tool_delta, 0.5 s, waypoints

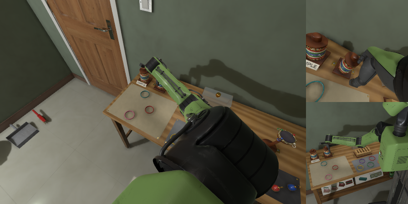R 55 617 630, 0 100 1, 60 -1 80, 41, tips 15 9 125, 14 86 125, 7 43 74, -10 40 66. Base. Head -46 54. Camera 735, 0 80 59, 100 0 0

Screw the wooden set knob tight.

R503501470502497503514t499490500i502508501m500500500r500500500 B500500500 E500500
